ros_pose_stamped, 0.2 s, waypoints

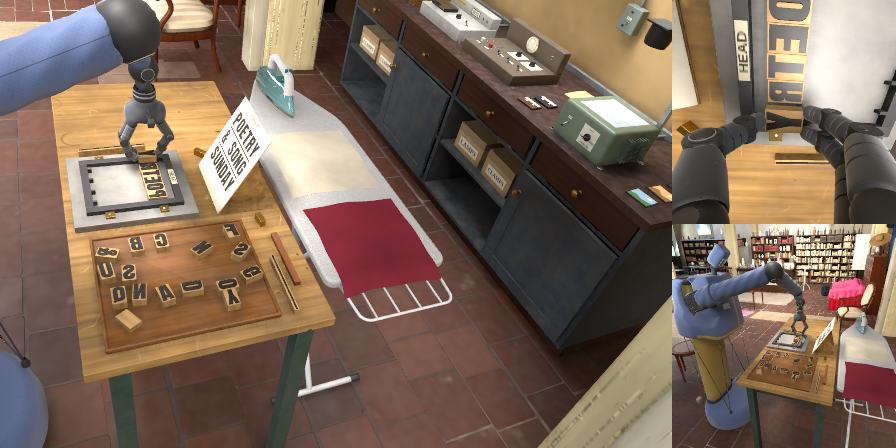R 668 234 934, -1 0 -100, -100 -2 1, 46, tips 0 -35 176, 15 34 178, -15 34 178. Base. Camera 506 -1172 1917, 40 65 -64, 91 -38 18
pose: {position: {x: 0.6680, y: 0.2340, z: 0.9344}, orientation: {x: 0.713, y: -0.702, z: -0.004, w: 0.003}}
gripper: {position: 0.0460}
thumb: {thumb_x: 0.0000, thumb_y: -0.0349, thumb_z: 0.1764}
index: {index_x: 0.0152, index_y: 0.0337, index_z: 0.1779}
middle: {middle_x: -0.0152, middle_y: 0.0336, middle_z: 0.1779}
base: {forward: 0.0000, left: 0.0000, turn_left: 0.000}

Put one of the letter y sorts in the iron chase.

pose: {position: {x: 0.6679, y: 0.2347, z: 0.9325}, orientation: {x: 0.713, y: -0.702, z: -0.002, w: 0.009}}
gripper: {position: 0.0316}
thumb: {thumb_x: 0.0000, thumb_y: -0.0251, thumb_z: 0.1742}
index: {index_x: 0.0152, index_y: 0.0265, index_z: 0.1768}
middle: {middle_x: -0.0152, middle_y: 0.0264, middle_z: 0.1769}
